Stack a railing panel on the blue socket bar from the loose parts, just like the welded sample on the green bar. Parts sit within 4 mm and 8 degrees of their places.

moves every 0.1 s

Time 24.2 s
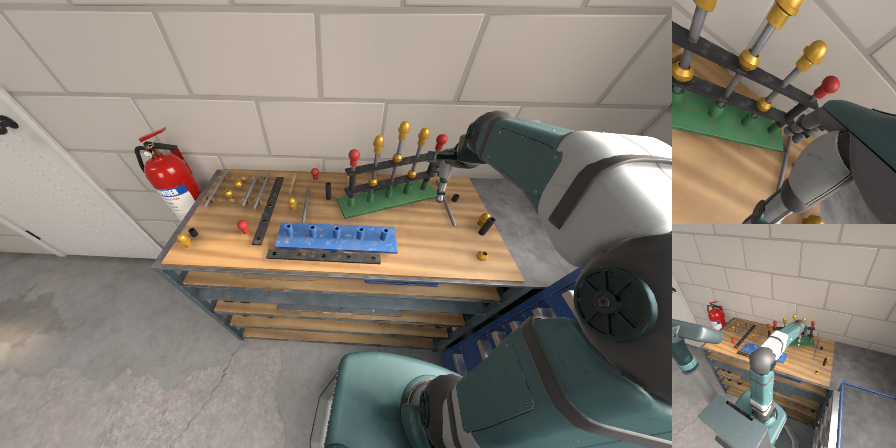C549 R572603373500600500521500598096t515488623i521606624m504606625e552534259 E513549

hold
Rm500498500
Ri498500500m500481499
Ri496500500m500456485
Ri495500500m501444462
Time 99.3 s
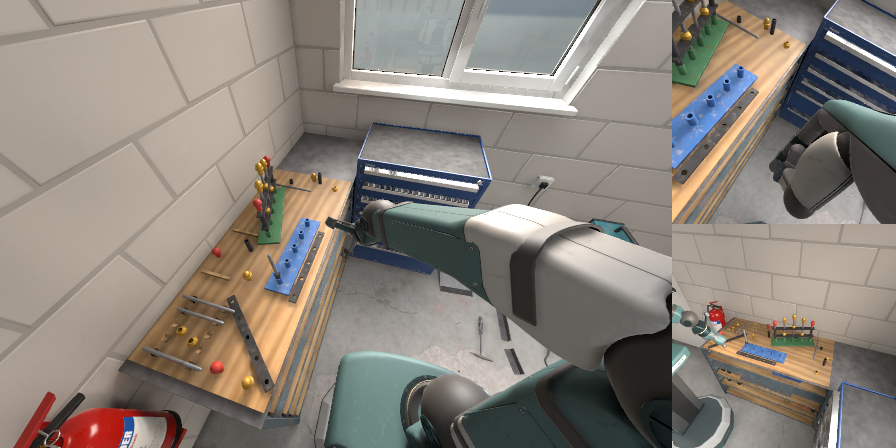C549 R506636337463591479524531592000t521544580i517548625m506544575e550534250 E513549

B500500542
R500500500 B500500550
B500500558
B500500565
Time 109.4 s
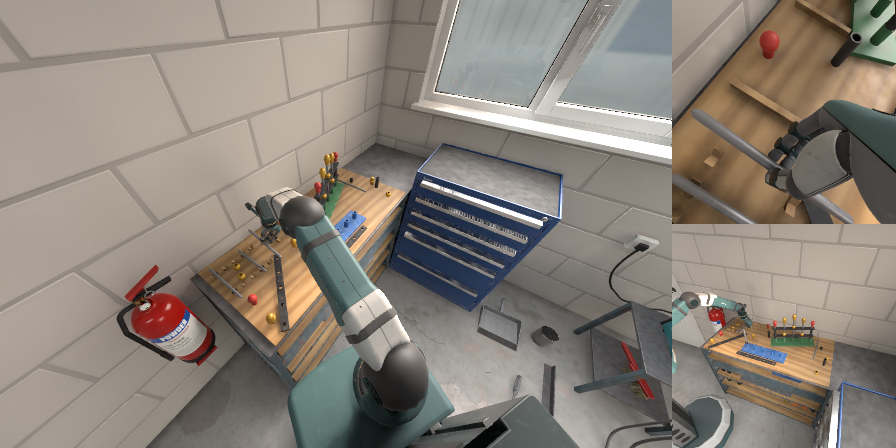C545 R424688409446580474548554569006t515536624i524557625m505558625e482587338 E475545

R532472509515507510500
R532473508515507510500
R533473509515507510500
R532474509515507509500
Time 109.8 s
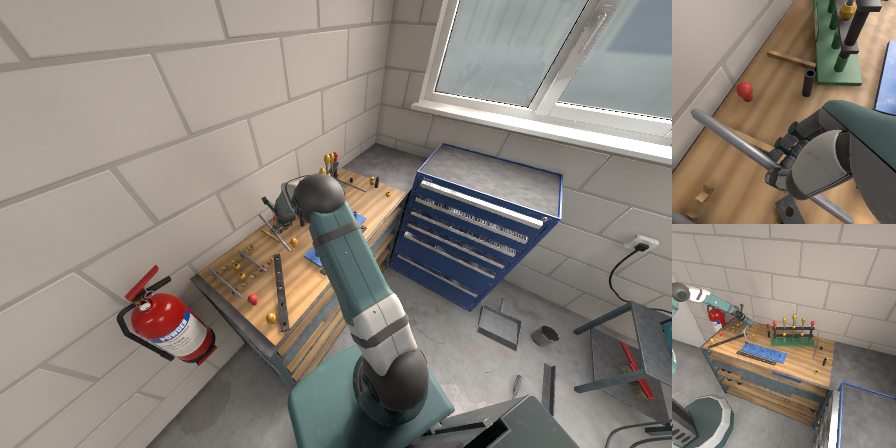C545 R435678413434575495548547574006t515536624i524557625m505558625e492570333 E475545

R532475509515507509500
R533476509515507509500
R533476509515507509500
R533477509515508509500
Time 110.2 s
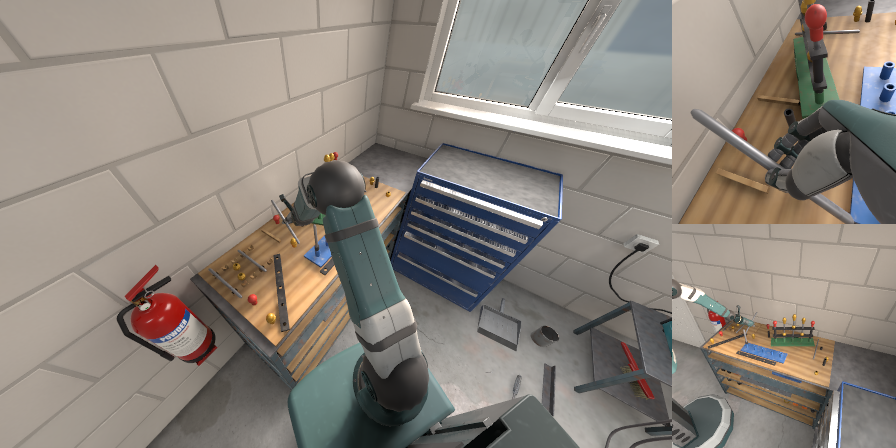C545 R450666418424562520550535579006t515536624i524557625m505558625e501561329 E475545

R533478509516508509500
R533479509516507509500
R533480508516507508500
R533483507516507508500
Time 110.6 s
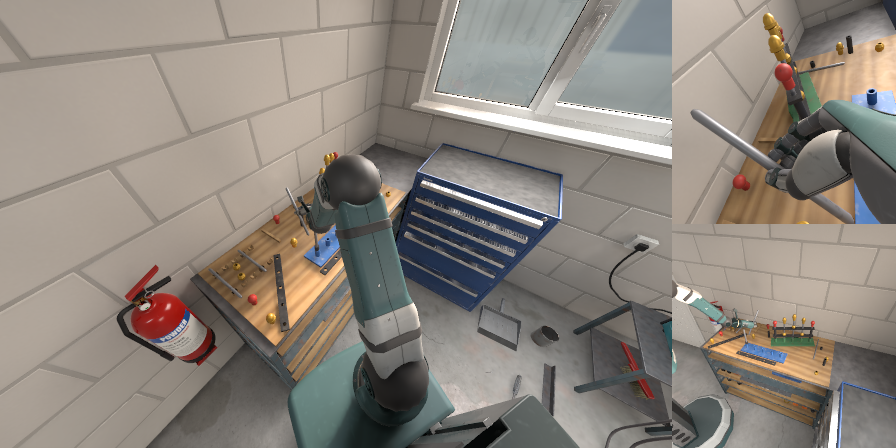C545 R462657422421548539554525580006t515536624i524557625m505558625e507557328 E475545

R532487504516507509500
R531492502516507509500
R530497499516507509500
R529502496516506510500
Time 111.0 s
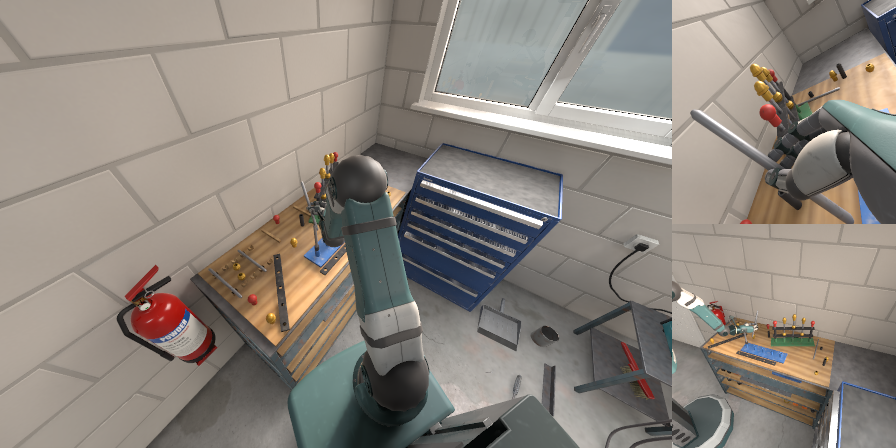C545 R476653423421524557561512579006t515536624i524557625m505558625e510560331 E475545

R528509491516506510500
R528514488516505510500
R525516487516505510500
R523517488515504509500
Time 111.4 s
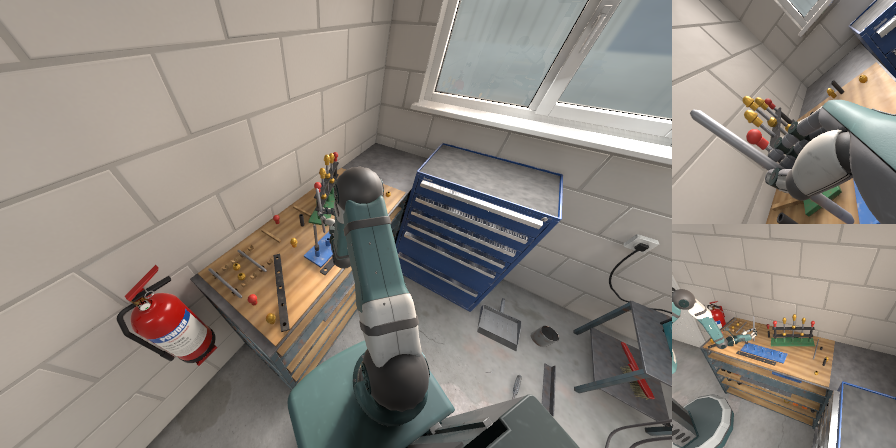C545 R486657419424502565565505576006t515536624i524557625m505558625e512572342 E475545

R518515490512503507500
R514513492509502506500
R508512496
R504513498502500501500
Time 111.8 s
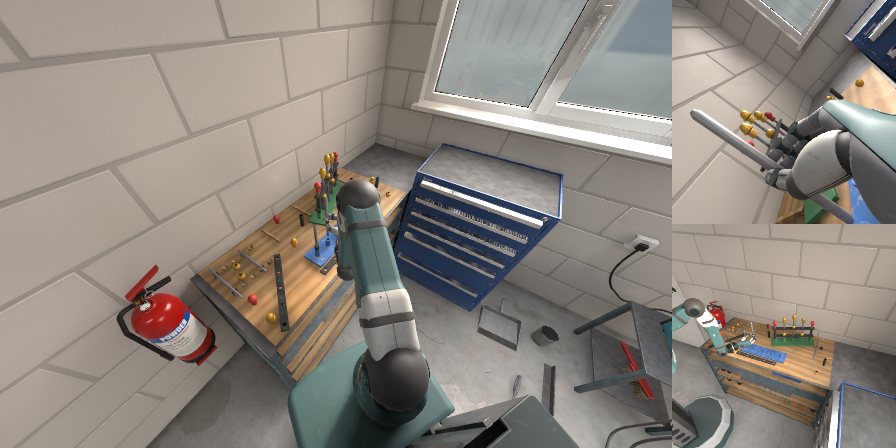C545 R492663416426487566567500574006t514536624i524557625m505558625e513584350 E475545

R501508500
hold
R500500500500500501500
hold
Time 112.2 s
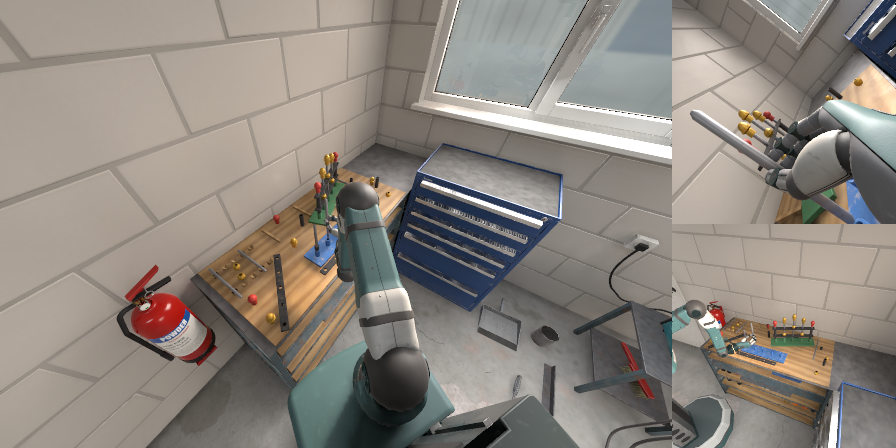C545 R492664416426486566567500574006t514536624i524557625m505558625e513586351 E475545

R500500500500500500500
R500500500
R500505499500500501500
R500510499
R499512500
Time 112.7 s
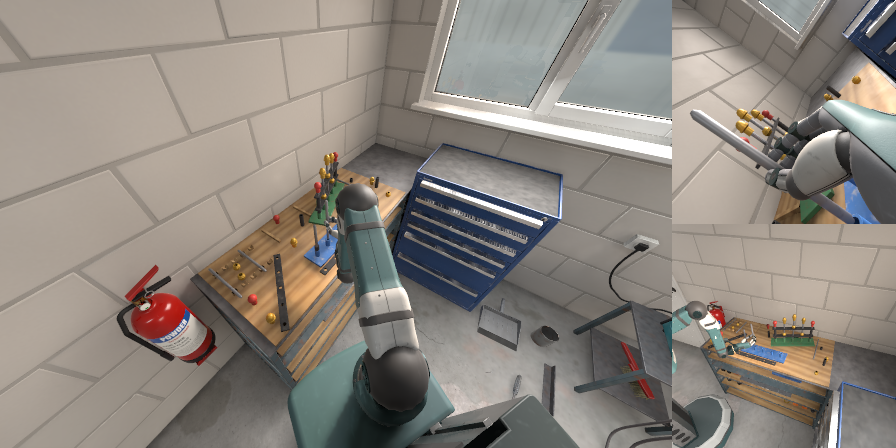C545 R492666416426486566567501574006t514536624i524557625m505558625e513589352 E475545

R499512500
R500516499
R500520500
R500518500
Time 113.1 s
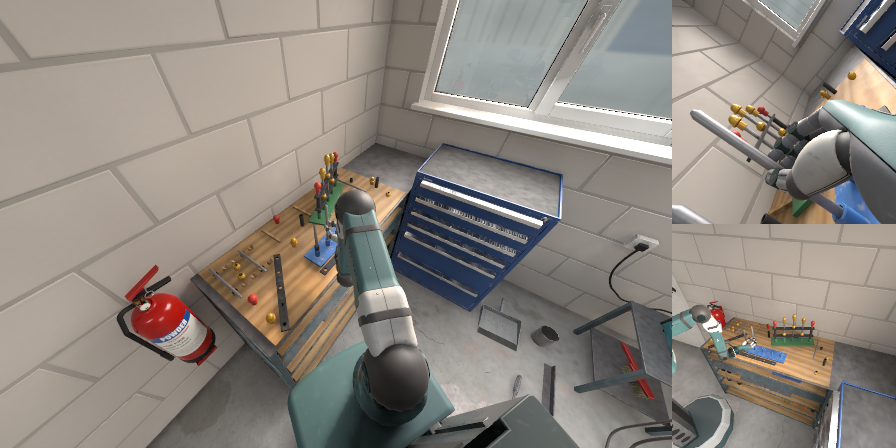C545 R492673416426485566567501575006t515536624i524557625m505558625e512595354 E475545

R500514500
hold
R500502500
hold
hold
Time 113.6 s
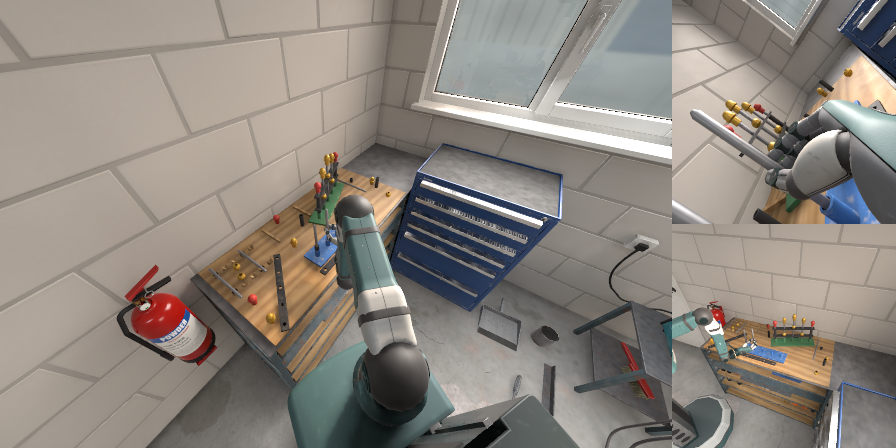C545 R492677416426485566567501575006t515536624i524557625m505558625e512599355 E475545

Rt501515495i498492497m500493497
Rt500505499i499497499m500497499
Rt500499500i500501500m500501500
Rt500497500i500503500m500503500
Rt500496500i500505500m500505500
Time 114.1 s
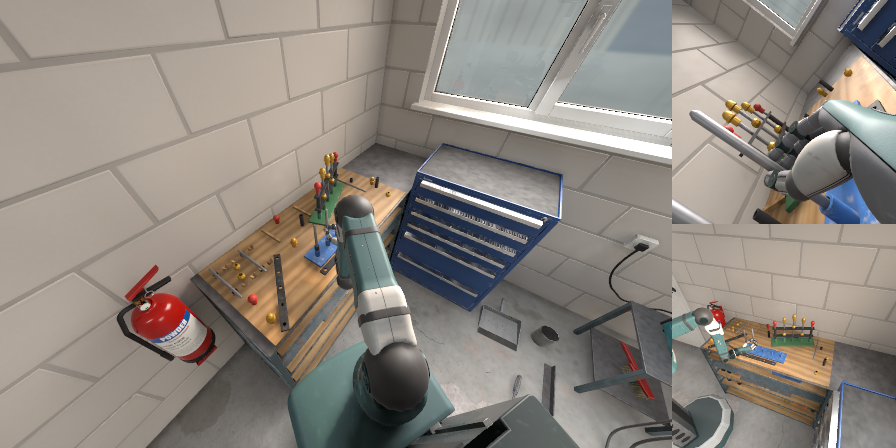C545 R492677416426485566567501575011t515534624i523559625m506560625e512599355 E475545

Rt500493500i500508500m500508500
Rm500506500
Rt501496500m501503500
Rm501501500
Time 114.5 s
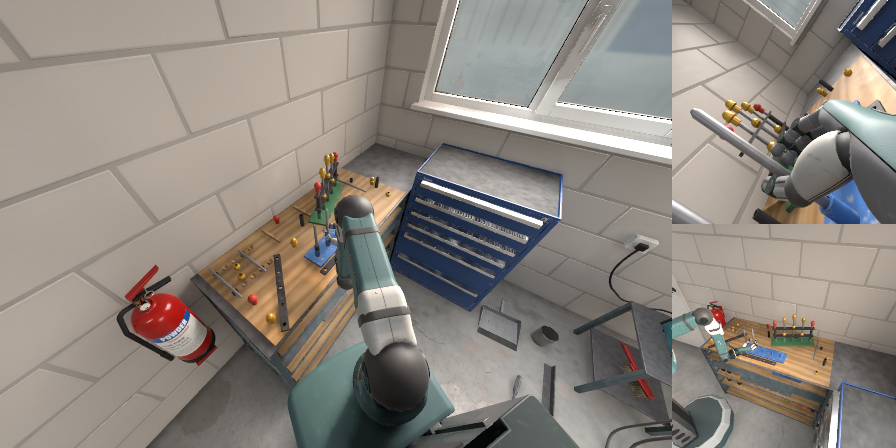C545 R492677416426485566567501575024t515528624i524566625m506566625e512599355 E475545

hold
R501499499
R505495496
R509492492500501501500
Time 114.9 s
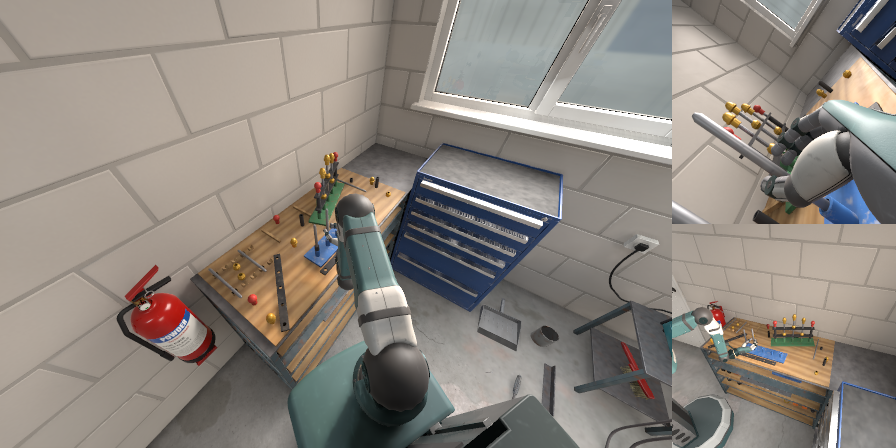C545 R493676415427485567567501574024t515527624i524567625m506566625e512598355 E475545

R510490491500502501500
R509491492
R505495495
hold
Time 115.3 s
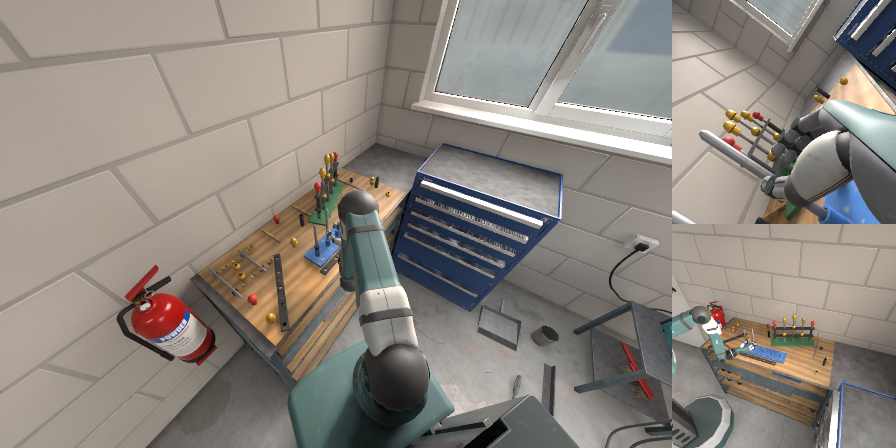C545 R496673412428485568568501573024t515527624i524567625m506566625e514595354 E475545

hold
R500492500t500501500
R499486498500500499500i500499500m500499500
R496488491500500495500
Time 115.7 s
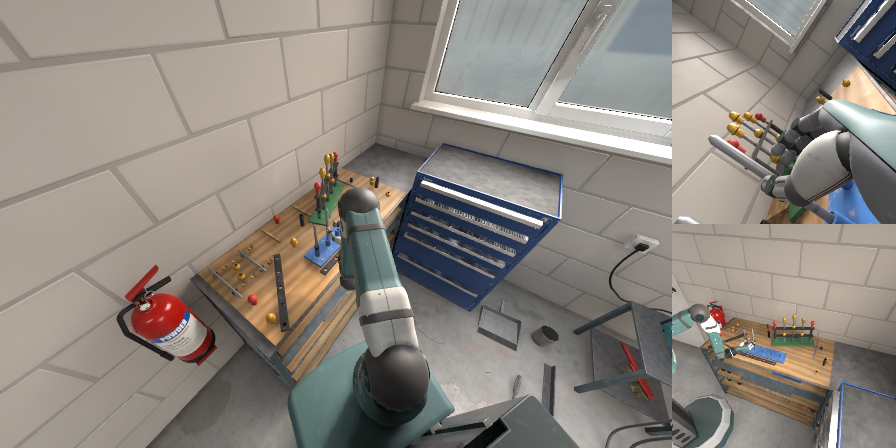C545 R496669411428486568568500573023t515528624i524566625m506566625e514592353 E475545

R492494484501499491500
R488499475501498487500
R484502468501497483500
R482503465502497482500
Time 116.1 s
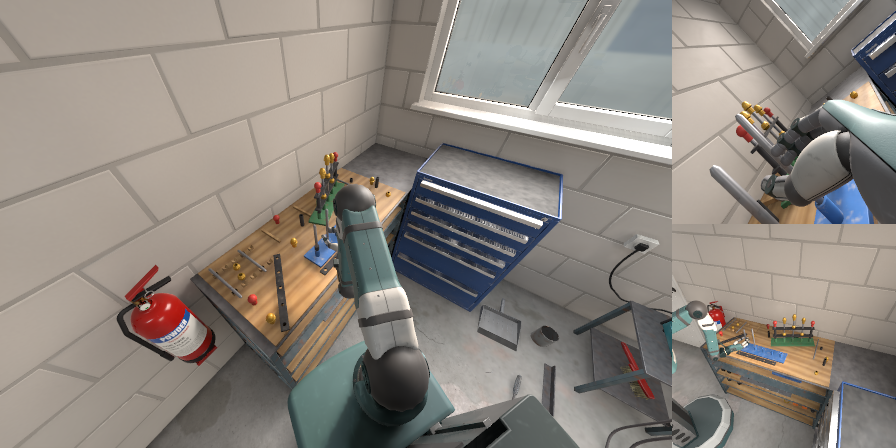C545 R492670402425498566566488574023t515528624i524566625m506566625e511588351 E475545

R481503466503496481500
R478503469502495481500
R477503474501494482500
R476503478500494482500
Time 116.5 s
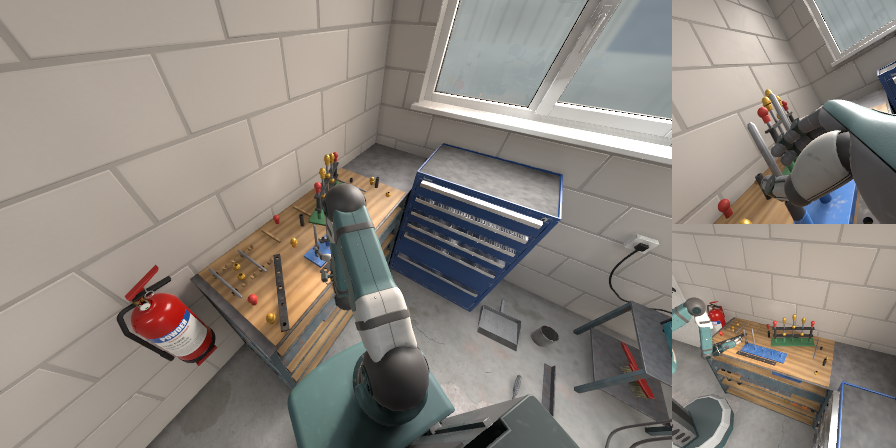C545 R484672389423518561555469578022t515528624i524566625m506566625e505587349 E475545

R475504481500493482500
R474504484500493482500
R473504486500492482500
R473503488500492482500
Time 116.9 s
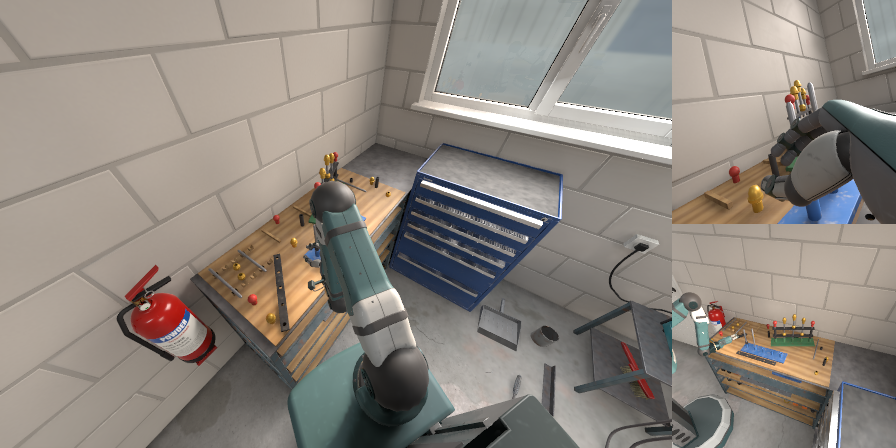C545 R472674381425540553534455583022t515528624i524566625m506566625e499582344 E475545

R474503489500492482500
R474503489500491482500
R473503490501491482500
R473503491501491483500
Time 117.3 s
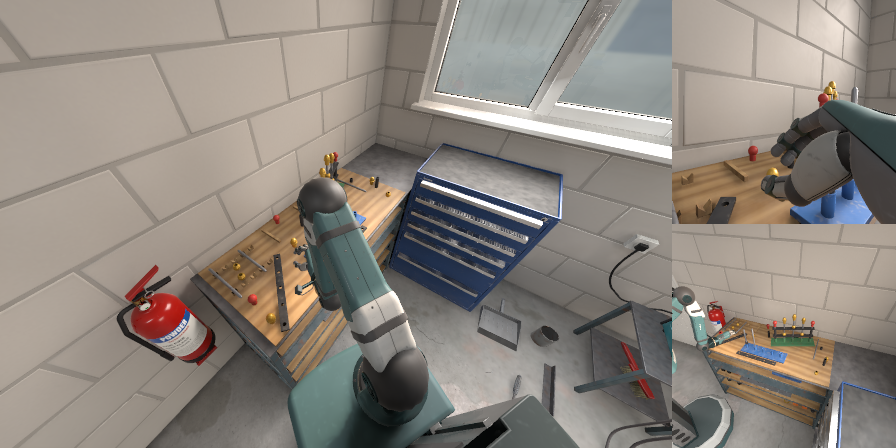C545 R462676377432558545511448585022t515528624i524566625m506566625e494575338 E475545

R473503492501490483500
R473503492501490483500
R473503493501490484500
R473504493502490484500
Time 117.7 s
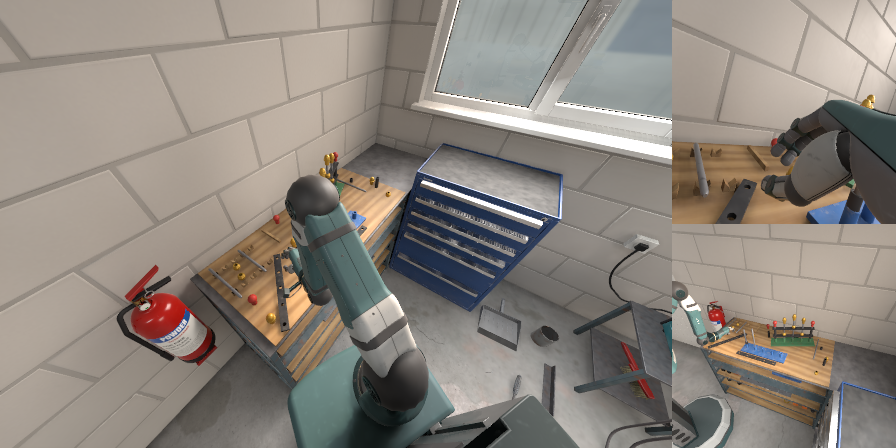C545 R451679373442573537486447583022t515528624i524566625m506566625e490569331 E475545

R473504494502489484500
R473503494502489484500
R473503494502489484500
R473503494503489484500
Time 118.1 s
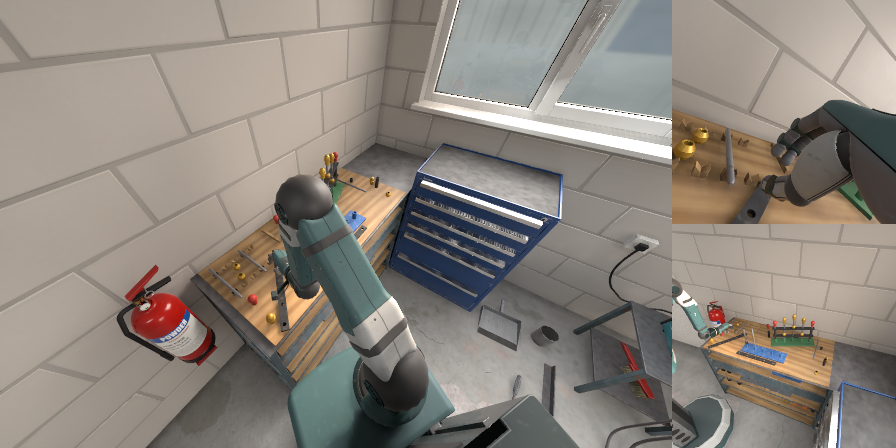C545 R441681371456584532461450577022t515528624i524566625m506566625e487565325 E475545

R473504494503488484500
R473504494503488485500
R473504495503488485500
R473503495503488485500
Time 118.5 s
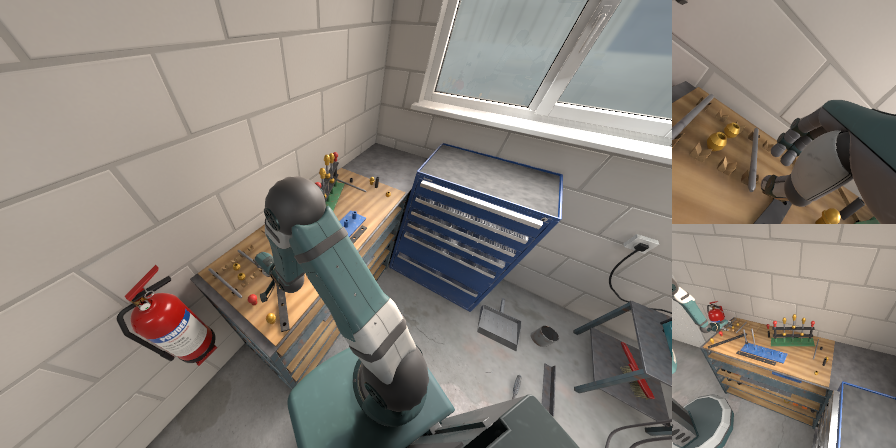C545 R430683369470591530438458566022t515528624i524566625m506566625e484563320 E475545

R473503495503488486500
R474504495503488486500
R474505494503487486500
R474504494503487486500
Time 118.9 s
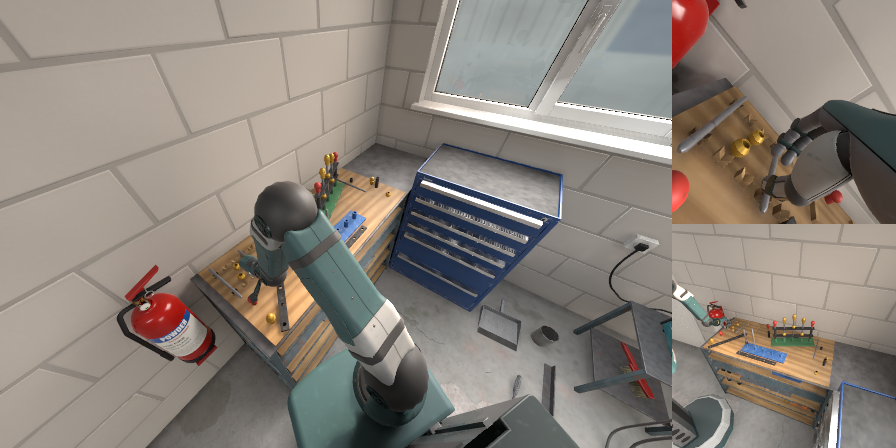C545 R421685367482594530421468553022t515528624i524566625m506566625e481563316 E475545

R474504495504487486500
R475504495504486487500
R476504495504486487500
R476504494503486487500
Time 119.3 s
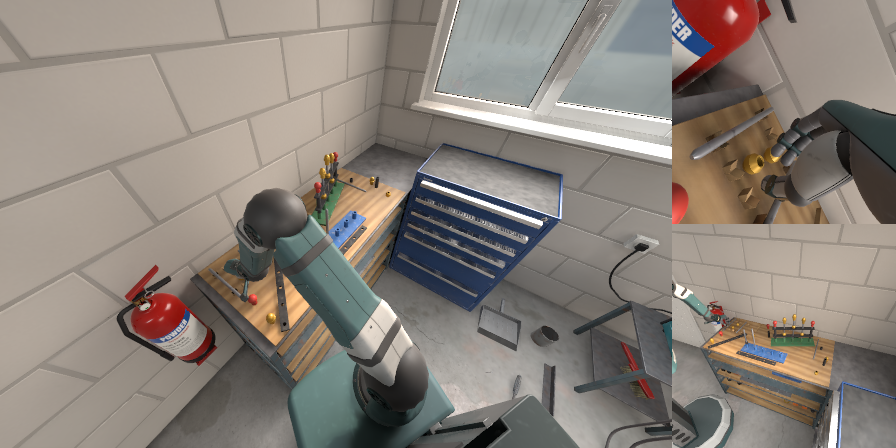C545 R410687365496594534406485532022t515528624i524566625m506566625e477565314 E475545

R476504494503486487500
R476504494503486488500
R477505495503486488500
R478504495503485488500
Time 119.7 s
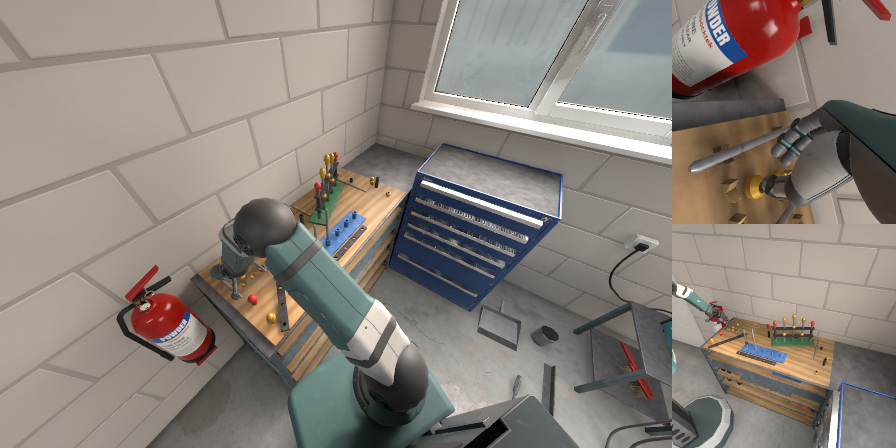C545 R401689363506592539401502511022t515528624i524566625m506566625e472568313 E475545

R479504495503485488500
R479503495503485488500
R480504495503485488500
R481504495502485489500
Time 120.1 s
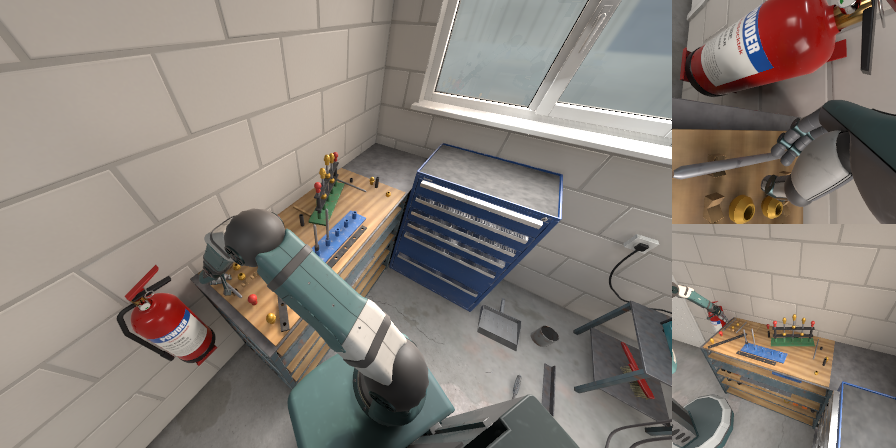C545 R394690362513589544402518492022t515528624i524566625m506566625e467574312 E475545

R482504495502485489500
R483503496502485488500
R484503496502485488500
R486502496501485489500
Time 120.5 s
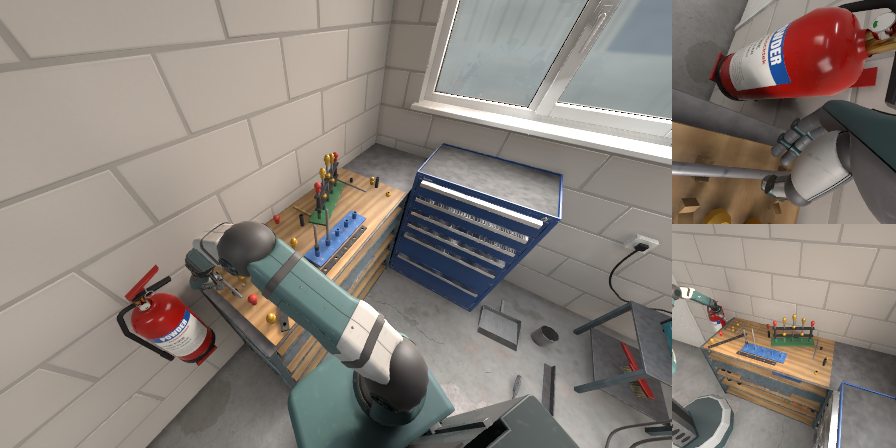C545 R386692360517584551412537469022t515528624i524566625m506566625e462581311 E475545

R489502497501485489500
R493501498500485488500
R496501499499485488500
R498500499499485488500
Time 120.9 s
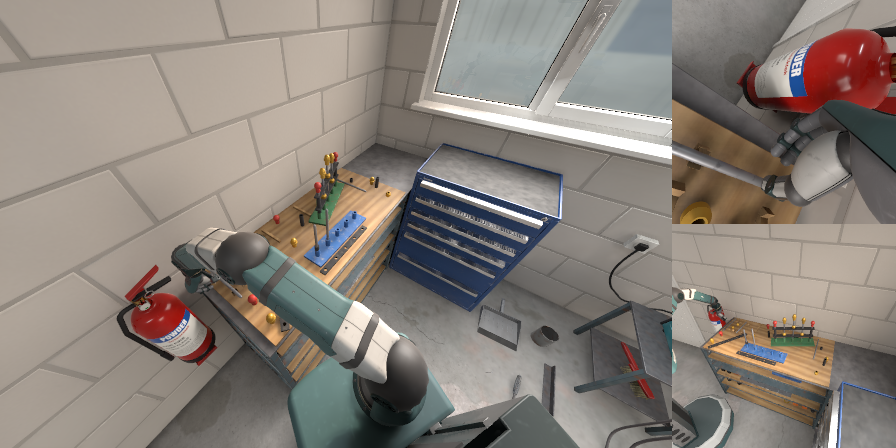C545 R383692360520581555429551451022t515528624i524566625m506566625e458588311 E475545

R499500499498485488500
R500500500498485488500
R500501501497486489500
R501502502498489492500
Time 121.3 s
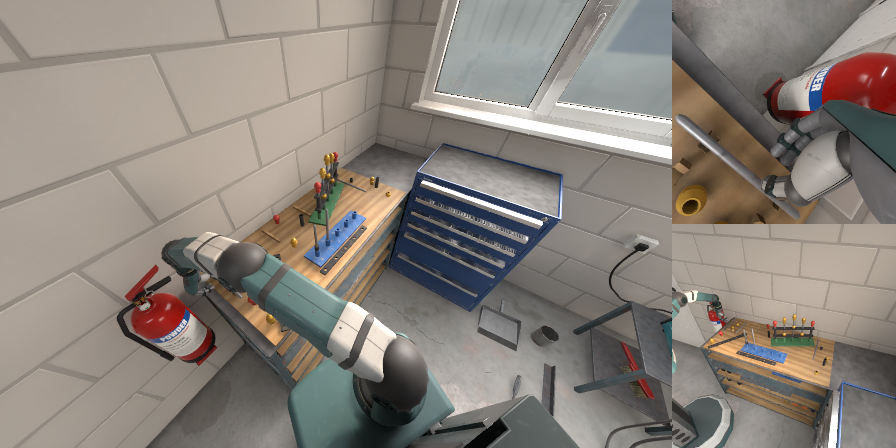C545 R383692360521580557450559436022t515528624i524566625m506566625e455596312 E475545

R502504503498493494500
R503508505
R504511507
R503507505
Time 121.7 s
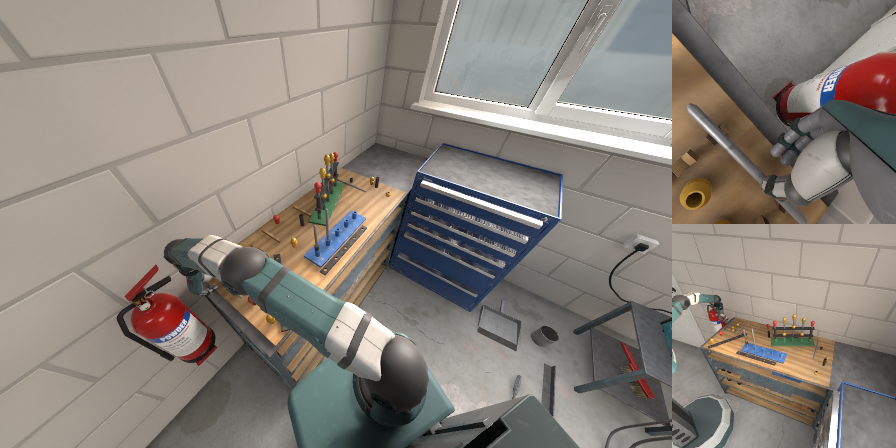C545 R384696362522579556455560434022t515528624i524566625m506566625e454602314 E475545

R502503502
hold
R500500500
R500501500
R503507503500501500500
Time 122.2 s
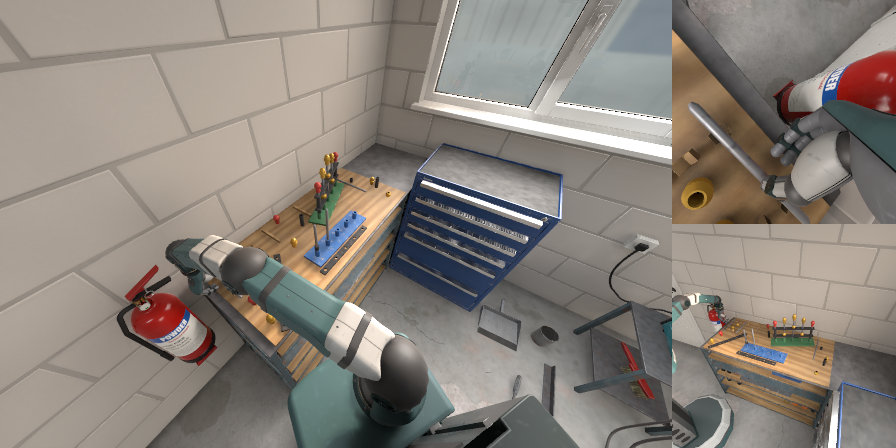C545 R385696362522579557455560434022t515528624i524566625m506566625e454602314 E475545

R507513507500502499500t500505500i500496500m500495500
R507515509499502499500
R506513508500502500500i500496500m500495500
R504508504t500504500i500495500m500495500
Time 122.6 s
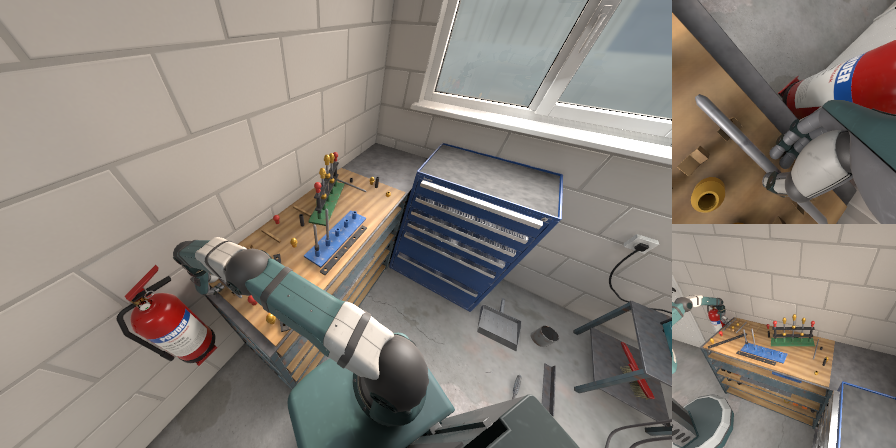C545 R387702365524580555454560435014t515533624i524562625m506561625e455606316 E475545

Rt500504500m500495500
Rt500504500i500495500m500495500
Rt500501500i500499500m500499500
Rt500507498i499497499m500496498
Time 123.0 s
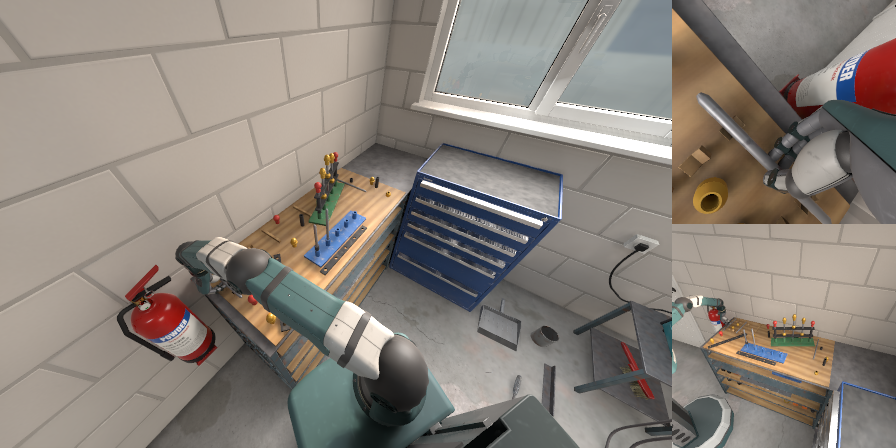C545 R387703365524580556453560435009t515534625i524559626m507558626e455606316 E475545

Rt501515494i499493497m499493496
Rt502521491i498490496m499490494
Rt502519492m499490495
R500499500t502519493m499489495
R499494499
R498488497500499500500
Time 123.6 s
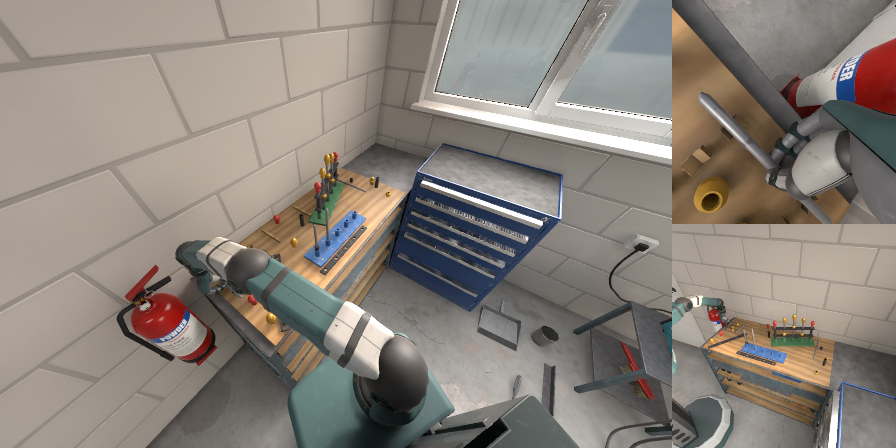C545 R388702365524580556453560435006t515537624i523558625m506557625e455606316 E475545

R497483496
R499480497
R506478503501501502500
R515476510503503505500
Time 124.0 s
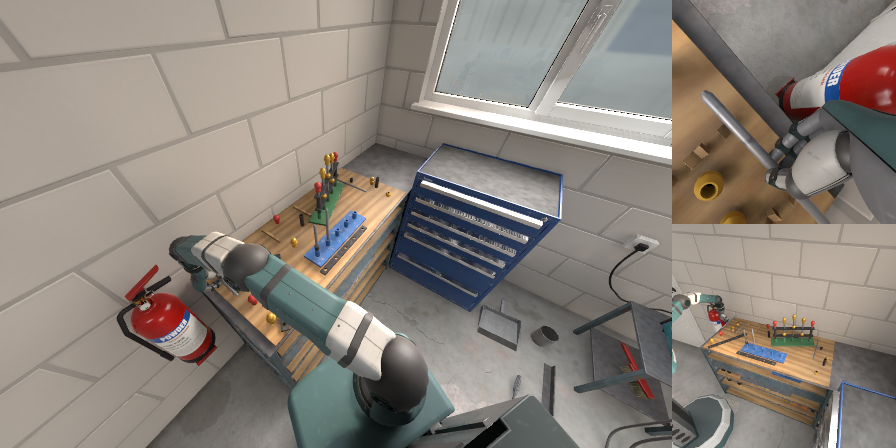C545 R387695364523579556454560435006t515537624i523558625m506557625e456599315 E475545

R526472518505506508500
R534469524506508510500
R538469528507509511500
R540472529508509511500i499494498m500496498
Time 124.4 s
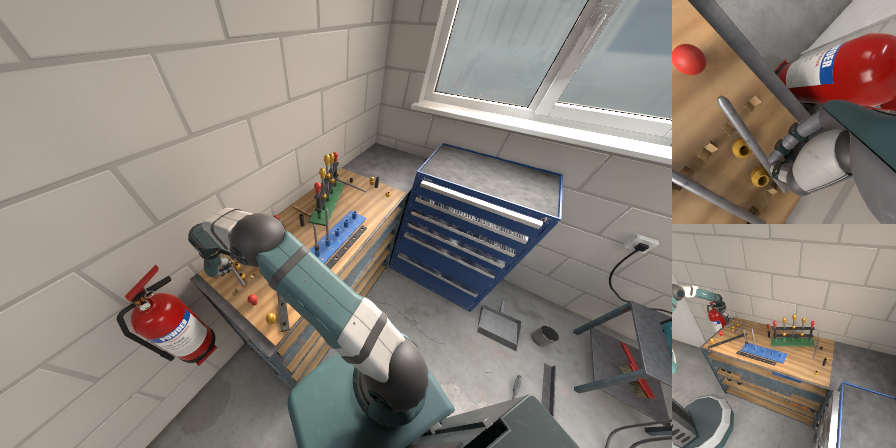C545 R398684373519578560441558444000t516546621i523554624m506551622e467578317 E475545

R542474530509509511500t499495504i501500502m501501503
R543475530509509511500m501500503
R543475530510509511500t499497503i501498501
R544476531512509511500t500501499i500498499m500499499
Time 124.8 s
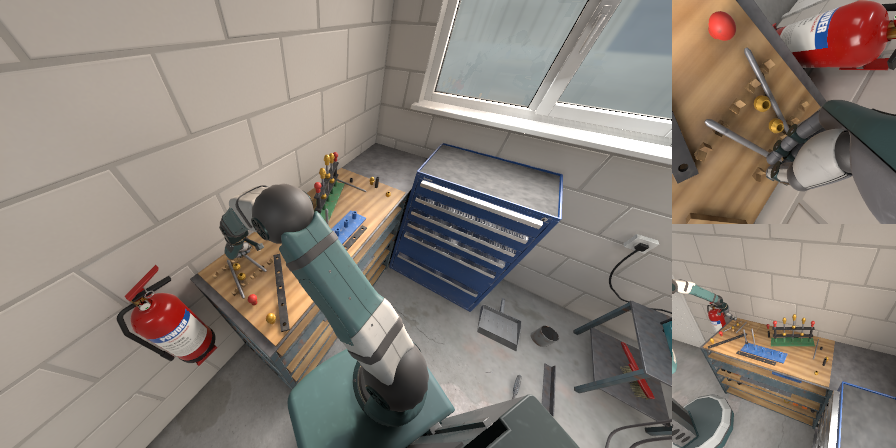C545 R415672385514572568425552460000t516542624i524554626m506551625e481563317 E475545

R540480527511507510500t500511496i499494498m499495497
R523489516506504505500t501519492i498491496m499491495
Rt500511496i499494498m500495498
Rt500502500i500499500m500499500
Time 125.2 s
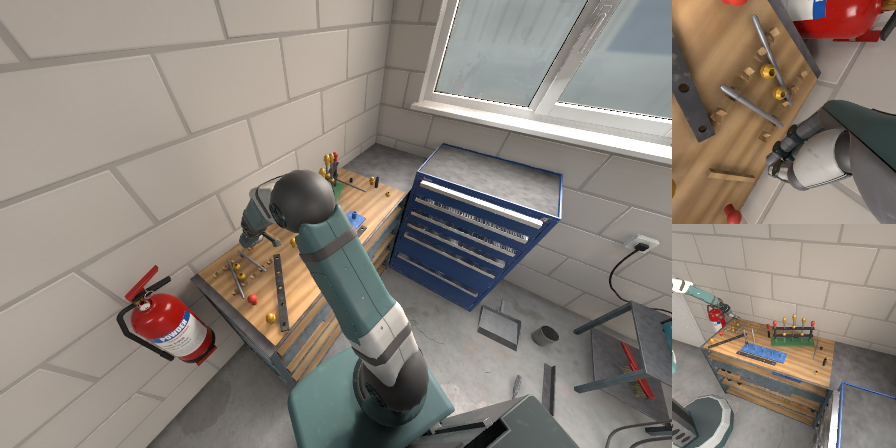C545 R426665394513565575416547473000t516545623i524552625m506549624e488558316 E475545

R501500501500500500500
Rt500501499m499500500
hold
Rm500499500
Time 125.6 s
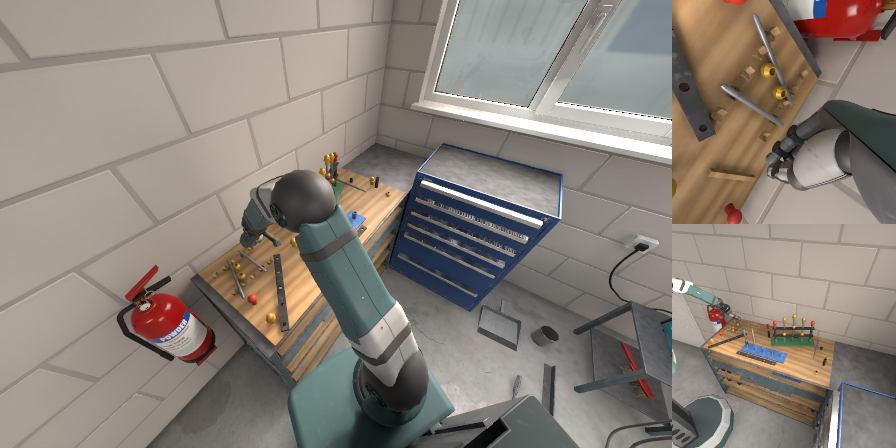C545 R427665394513565575416547473000t516543624i524553625m506550625e488558316 E475545

Rt502501500i500503501m500500501
Rt523513495i505527503m502513505
Rt541527484i506559495m502548507
Rt543539470i503575480m500585490
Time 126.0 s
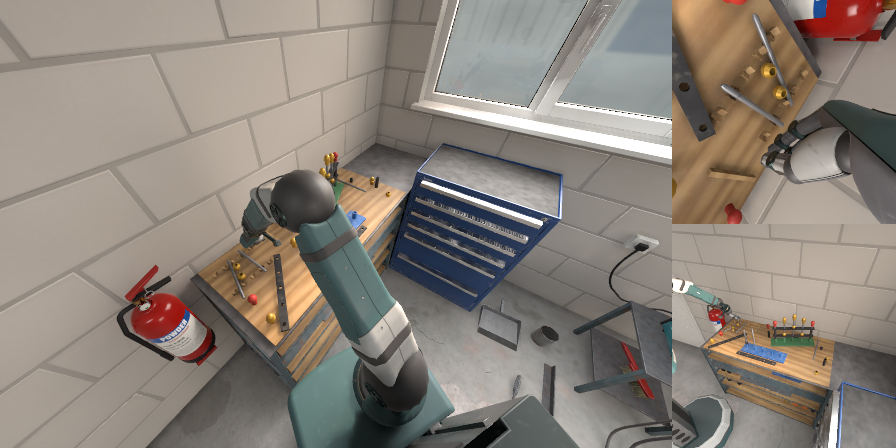C545 R427665394513565575416547473004t537553620i528578629m507565631e488558316 E475545

Rt524545460i499562473m497586474
Rt502539463m496557471
Rt492524478i497513489
Rt492508494i497500500m499505495
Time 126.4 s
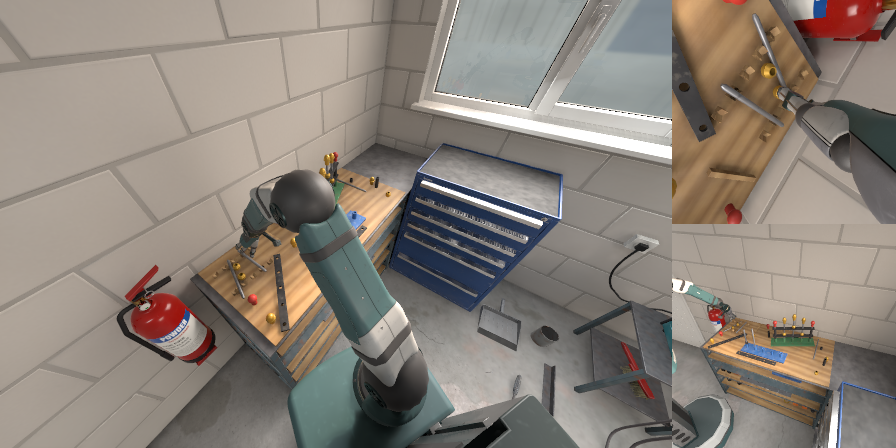C545 R427665394513565575416547473029t561600576i527639602m504650606e488558316 E475545

Rt497494505i493477517m499480514
Rt495479512i490445526m499432519
Rt485465511i493422520m501401488
Rt472455502i497432507m502418459
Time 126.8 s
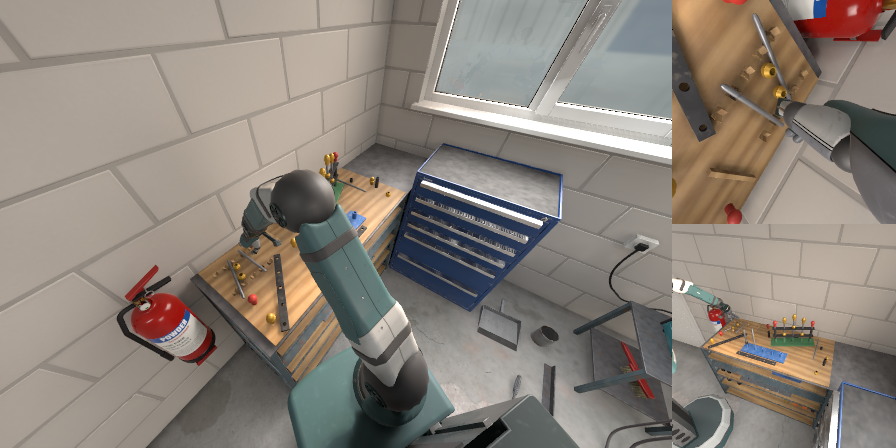C545 R427665394513565575416547473001t554590585i518605624m503608625e488558316 E475545

Rt471461494m503458451
Rt479474493i500483496
Ri500495499
Ri500495499m500499497
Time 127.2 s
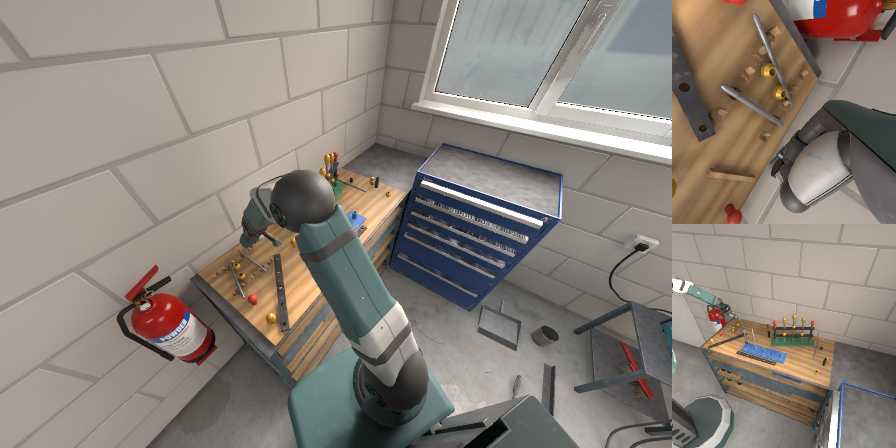C545 R427665394513565575416547473000t523546582i517550625m506544575e488558316 E475545

R500497500t498498499
R500492499499501501500i500498499
R499492496498503502500
R497498493496506503500
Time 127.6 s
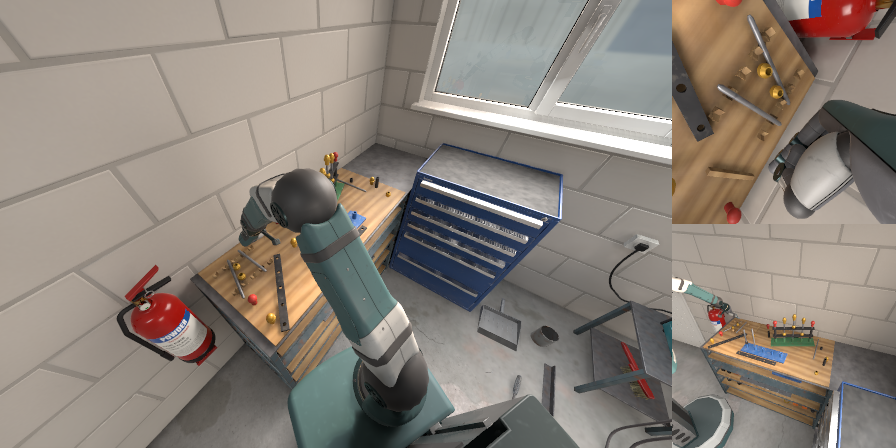C545 R427663394513566574415546474000t521544580i517546624m506544574e489557315 E475545

R494505489493509504500
R493509485491512505500
R492510482491513506500
R492511482491514507500
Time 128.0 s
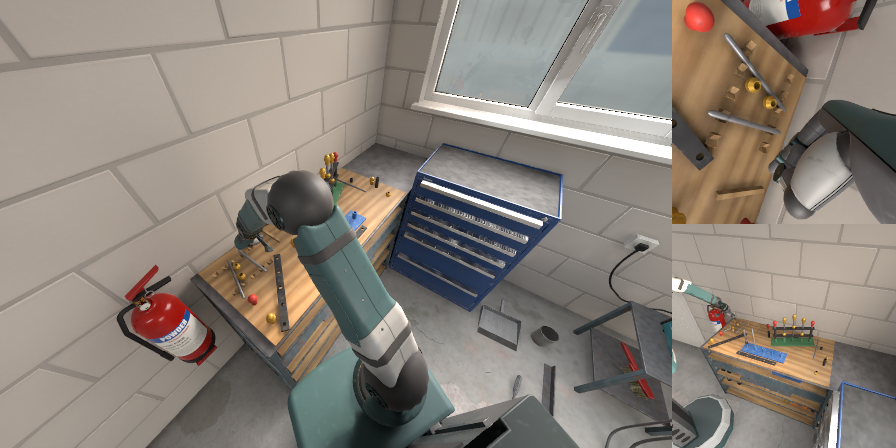C545 R425667387519576563409537483000t521544580i518546624m506544574e487557314 E475545

R491512482490515507500
R492513481490515506500
R492512480490514506500
R492512480491514506500
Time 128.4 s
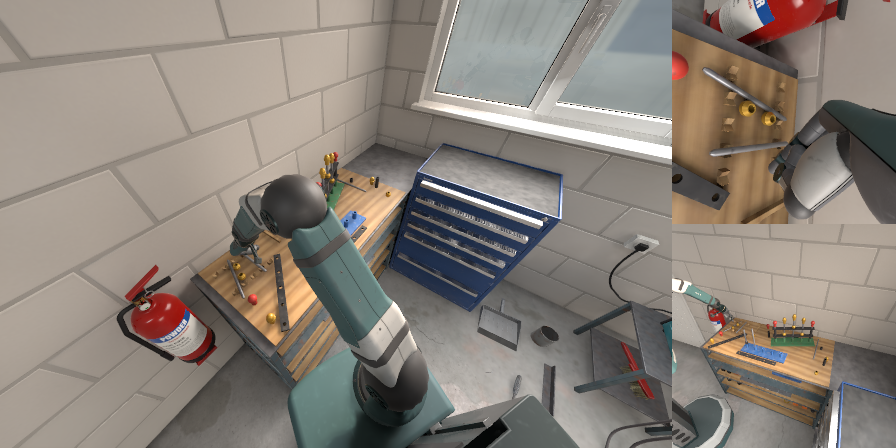C545 R422671380523584548404528497000t521544580i518546624m506544574e485558314 E475545

R492513480490515506500
R493514479490515506500
R493514479491515506500
R493514478491515506500
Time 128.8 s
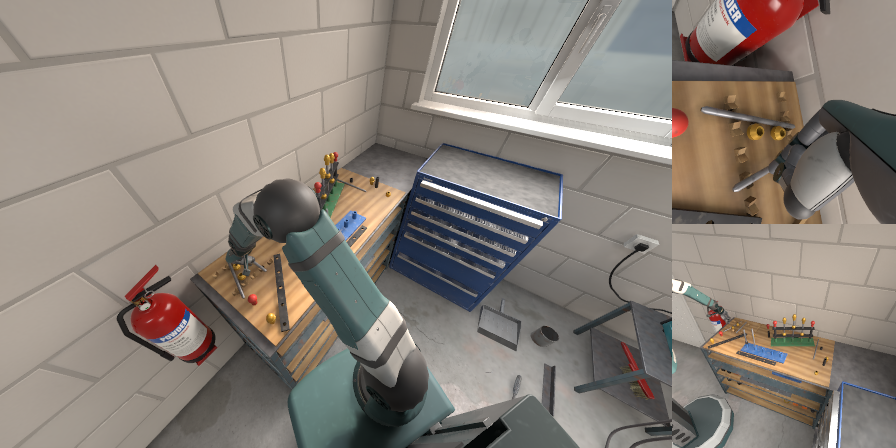C545 R419678370524593529403520517000t521544580i518546624m506544574e482560313 E475545

R493514478491515505500
R493515478491515505500
R494515478491515505500
R494515479491516505500
